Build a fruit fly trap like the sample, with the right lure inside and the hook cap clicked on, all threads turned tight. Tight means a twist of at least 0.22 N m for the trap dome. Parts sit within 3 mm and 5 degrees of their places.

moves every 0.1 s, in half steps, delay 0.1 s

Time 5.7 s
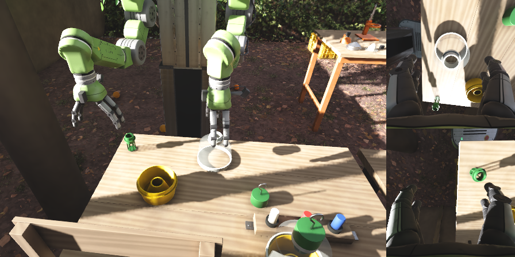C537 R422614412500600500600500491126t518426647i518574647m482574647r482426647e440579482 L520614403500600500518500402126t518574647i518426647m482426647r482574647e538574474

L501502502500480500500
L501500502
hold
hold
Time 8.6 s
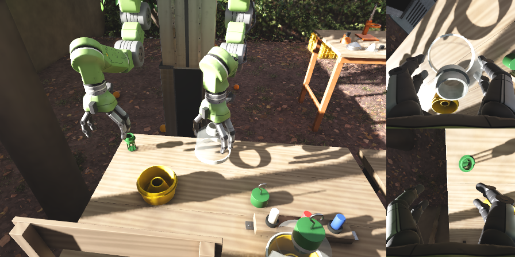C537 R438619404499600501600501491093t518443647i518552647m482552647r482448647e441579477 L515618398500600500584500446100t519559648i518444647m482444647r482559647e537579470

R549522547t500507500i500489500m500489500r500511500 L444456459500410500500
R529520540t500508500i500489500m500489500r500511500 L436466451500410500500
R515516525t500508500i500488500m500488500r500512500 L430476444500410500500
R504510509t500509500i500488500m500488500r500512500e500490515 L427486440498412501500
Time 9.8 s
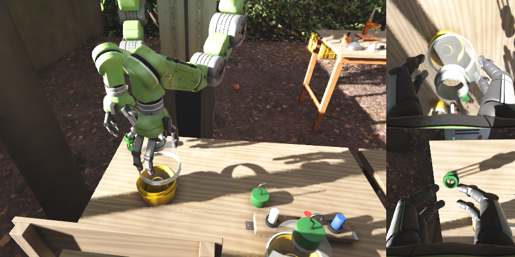C537 R443623411500600500600500491036t518471646i518523645m482523645r482477645e441581486 L476612367501600500533499594100t519559648i518444647m482444647r482559647e512576430

L492510494498462501500
L500506500499480502500
hold
hold
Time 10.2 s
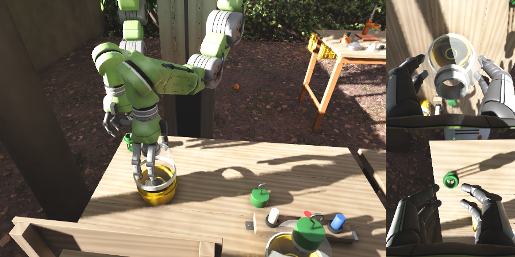C537 R443623411500600500600500491042t518471647i518529646m482529646r482471646e441581486 L475614366500600500515500599100t519559648i518444647m482444647r482559647e511576429

hold
L503510503
L505520503
L505526503
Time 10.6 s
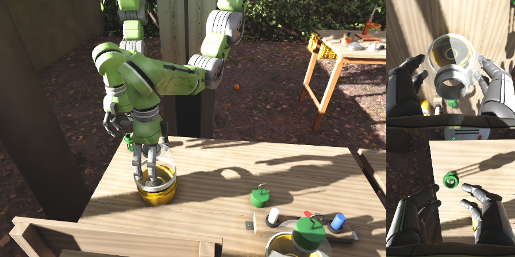C537 R443623411500600500600500491042t518471647i518529646m482529646r482471646e441581486 L475616366500600500516500599100t519559648i518444647m482444647r482559647e511577430

L505522503
L503518503
L501514504
L501506502
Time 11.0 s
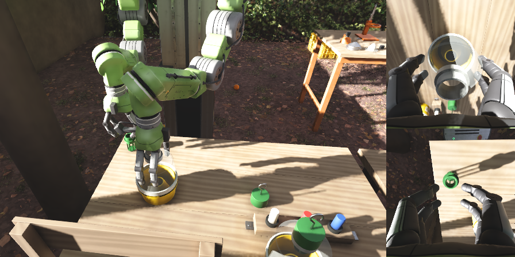C537 R443623411500600500600500491042t518471647i518529646m482529646r482471646e441581486 L475620366500600500516500599100t519559648i518444647m482444647r482559647e512579431

hold
hold
L501504504500502500500t499476501i501539497m501539497r501456497
L501508504498514501500t499474500i501542495m501541495r501453495
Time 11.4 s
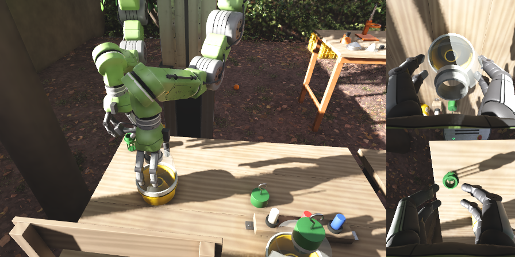C537 R443623411500600500600500491042t518471647i518529646m482529646r482471646e441581485 L475620366500600500516500599100t519559648i518444647m482444647r482559647e512578430

L501514504498532499500i501543495m501542495r501452495
L503520503499558498500i501543495m501542495r501452495
L503524503500578500500
L503528505500592500500t500473501i500544495m500543495r500454495
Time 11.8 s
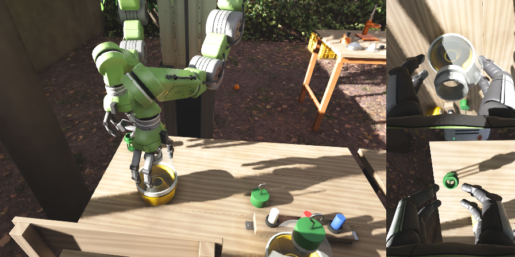C537 R443623412500600500600500491042t518471647i518529646m482529646r482471646e441581485 L475620366500600500557500582100t519560647i518444647m482445647r482559647e512578430

L503530505499600498500
L504532507500604500500
L506534507500606500500
L506536507500606500500
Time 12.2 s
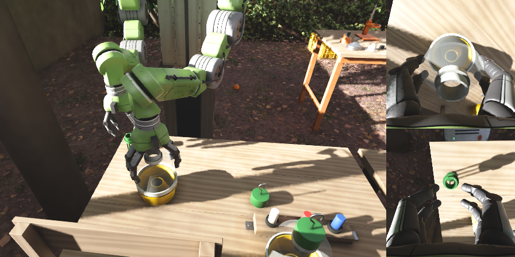C537 R443623412500600500600500491042t518471647i518529646m482529646r482471646e441581485 L474621366500600500595500531100t519560647i518444647m482445647r482559646e512577430

L508536506500606500500
L508536506500606500500
L508538506502606499500
L510538506502604499500
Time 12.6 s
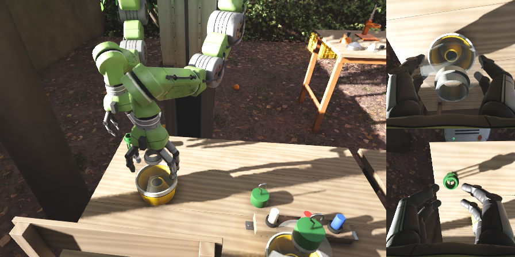C537 R443623412500600500600500491042t518471647i518529646m482529646r482471646e441581485 L474621366499600499587500450100t519560647i518444647m482445647r482559646e512577431

L509538504502604499500
L509538504502606499500
L509538504501606498500
L509538502501606498500
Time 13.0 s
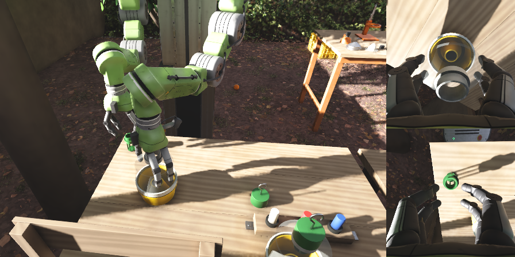C537 R443623412500600500600500491042t518471647i518529646m482529646r482471646e441581485 L474621367499600499539499408100t519560647i518444647m482445647r482559646e512577431

L509538502503606497500
L509538502501604498500
L508538500501604498500
L508538500501606498500
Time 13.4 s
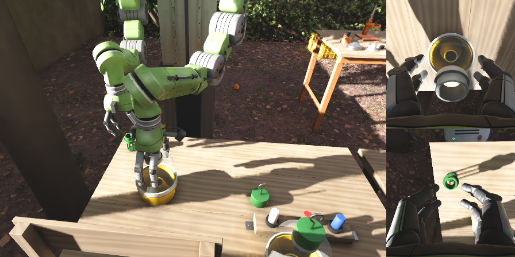C537 R443623412500600500600500491042t518471647i518529646m482529646r482471646e441581485 L475621367499600500458499409100t519559648i518443647m482444647r482558646e513575431

L508538500501606498500
L508538500501606498500
L508538500502604499500
L508538498502600499500
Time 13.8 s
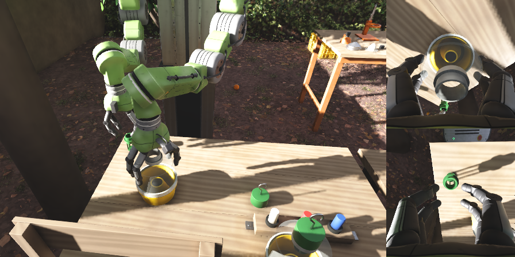C537 R443623412500600500600500491042t518471647i518529646m482529646r482471646e441581485 L475622367500600499412499453099t519559648i518443647m482444647r482558646e513574432

L506538498502594499500
L506538498501584498500
L506538498501572498500
L506540500504560499500
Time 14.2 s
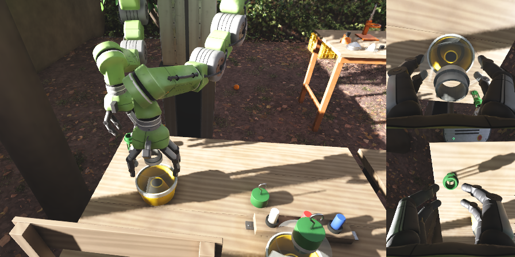C537 R443623412500600500600500491042t518471647i518529646m482529646r482471646e441581485 L475622366500600498401500510099t519559648i518443647m482444647r482558646e513572432

L505540503504550499500
L505540505503544497500
L505540505503538497500
L508540506503534497500
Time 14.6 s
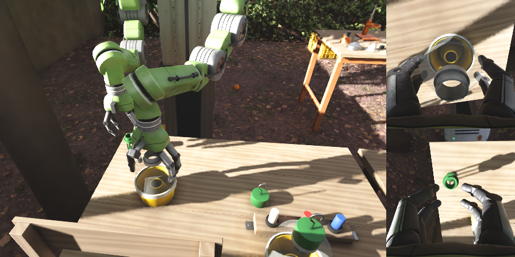C537 R443623412500600500600500491042t518471647i518529646m482529646r482471646e441581485 L475622365499600498408500540099t519559648i518443647m482444647r482558646e513571432

L508542508503528497500
L508542508503518497500
hold
hold
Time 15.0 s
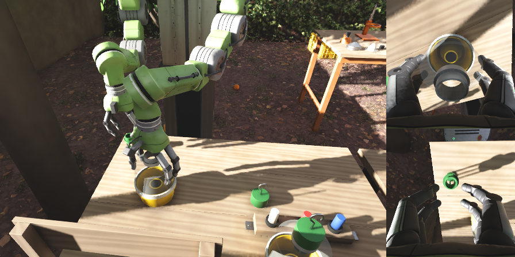C537 R443623412500600500600500491042t518471647i518529646m482529646r482471646e441581485 L475622365499600498413500550099t520559648i518443647m482444647r482558646e513571432

L508530508t499481502i500534499m500533499r500465499
L508520508t500493501i500512501m500511501r500488501
L506514509t500501500i500499500m500499500r500500501
L506508509r500501500
L506506509t500501500i500498500m500498500r500501500
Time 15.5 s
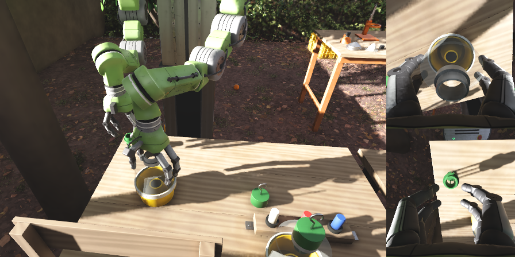C537 R443623411500600500600500491042t518471647i518529646m482529646r482471646e441581485 L475622366500600500414500551105t520562647i518441646m482442647r482561646e513571432

Lt500501500i500499500m500498500r500501500
Lt500504500i500495500m500494500r500504500
Lt499509499i500489500m500489500r500509500
Lt499507499m500491500r500507500
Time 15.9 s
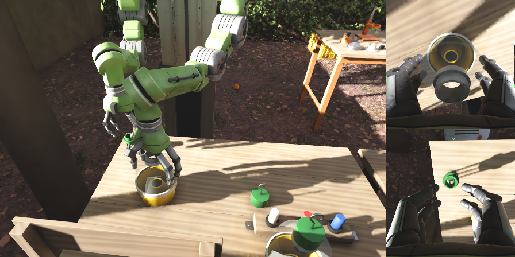C537 R443623411500600500600500491042t518471647i518529646m482529646r482471646e441581486 L476622366500600500414500551111t520565647i518438647m482438647r482564646e513571433

Lt499503500i500495500
Lr500500501
R502506501 L502492501i500501500
R502516501 L502478501
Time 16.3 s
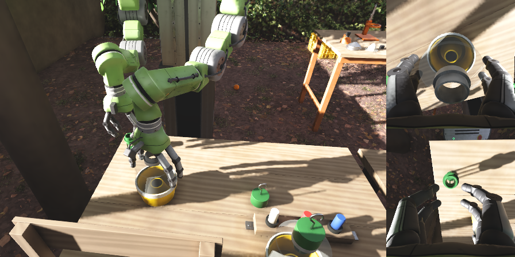C537 R443624411500600500600500491042t518471647i518529646m482529646r482471646e441581486 L476621366500600500414500551123t519570647i518430647m482431647r482570647e513571433

R502526501 L501456502
R502534499 L501430504
R500532500t500506500i500495500m500495500r500505500 L502416501t500495500i500505500m500505500r500495500
R501524502t500511500i500490500m500490500r500510500 L508420500502498499500t500490500i500511500m500511500r500490500
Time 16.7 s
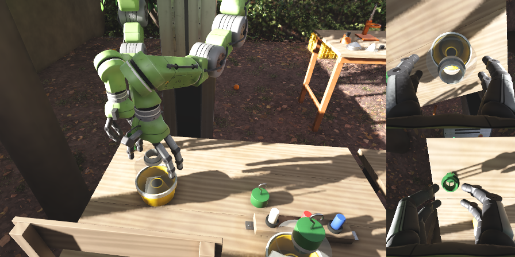C537 R443631411500600500600500491036t518474647i518527646m482527646r482473646e441584486 L476607366500600500414500551117t519567647i518434647m482434647r482566647e513566432

R502514501t500511500i500488500m500488500r500512500 L526438495502494499500t500489500i500512500m500512500r500489500
Rt500504499i500495499m500495499r500505499 L557460487500492500500t500492500i500512500m500511500r500489500
Rt500506497i500490497m500492497r500508497 L588480479500490500500t500494500i500512500m500511500r500489500
Rt500511495i500484494m500488495r500512495 L606498472502490499500t500495500i500512500m500512500r500489500
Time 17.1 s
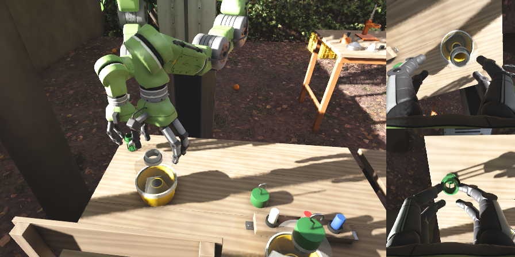C537 R443632411500600500600500491027t518479647i518522647m482517645r482483645e441585486 L486600364500600500412500547093t519556647i518447647m482447647r482554647e517561430

L612510471502490499500t500494500i500512500m500512500r500489500
R501500502t500512496i500482494m500491497r500509497 L614518470499492498500t500493500i500512500m500512500r500489500
L612518471499492498500t500492500i500512500m500512500r500489500
L611518473499490498500t500491500i500512500m500512500r500489500
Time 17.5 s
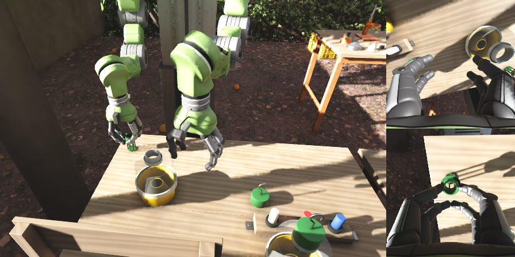C537 R443632411500600500600500491026t518480646i518522646m482507642r482493642e441585486 L509603357500600501409500541070t519548647i518462647m482461647r482541647e527562429

L610518471500490500500t500491500i500512500m500512500r500488500
L612518471498490501500t500491500i500510500m500511500r500488500
L612518471498490499500t500489500i500505500m500505500r500494500
L613518473499490498500t500488500i500503500m500504500r500494500
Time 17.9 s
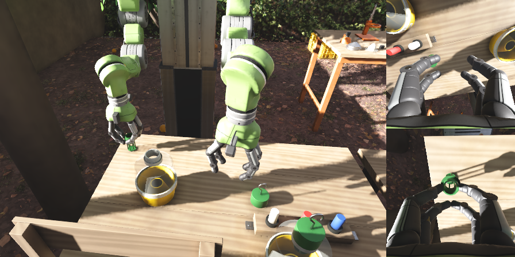C537 R443632411500600500600500491026t518480646i518522646m482507642r482493642e441585486 L532607351500600500406500534046t519536647i518474647m482474647r482528647e537563425

L613518473499490498500t500494499r500498499
L610518471499490498500t500496498i500508498m500508498r500491498
L608518472498492499500t500497500i500501500m500501500r500499500
L606522472498492501500t500497499i500503499m500503499r500497499
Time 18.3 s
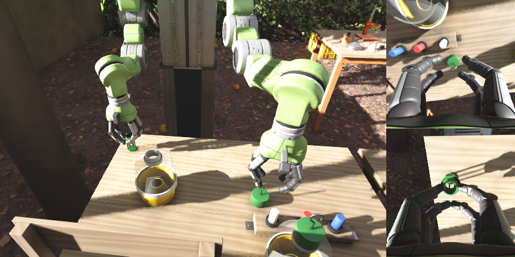C537 R443632411500600500600500491026t518480646i518522646m482507642r482493642e441585486 L558612344500600501404500527033t519527646i518478646m482478646r482523646e547561420

L597526477498490501500t500493499i500507498m500507498r500493498
L578532482499490498500t500498500i500498500m500497500r500502500
L553532488499492498500i500496501r500504501
L525526493498492499500
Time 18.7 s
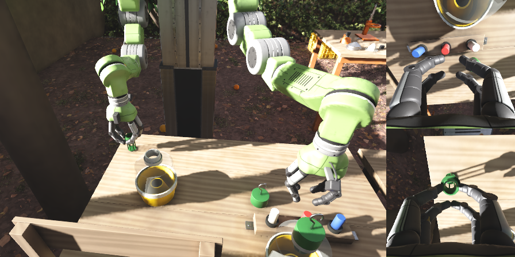C537 R444632411500600500600500491026t518480646i518522646m482507642r482493642e441585486 L573618340500600501402499521030t519524646i518478646m482478646r482522646e555559414

L506518500
L499508502
hold
hold
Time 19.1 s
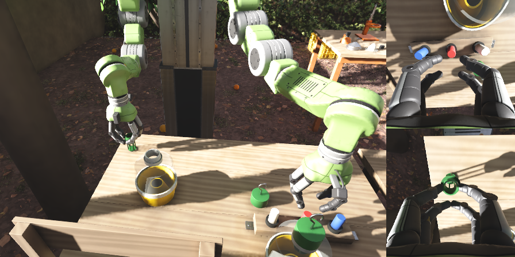C537 R443632411500600500600500491026t518480646i518522646m482507642r482493642e441585486 L574621340500600500402500519032t519525646i518476646m482476646r482524646e555560415

hold
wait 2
L496496501
hold
hold
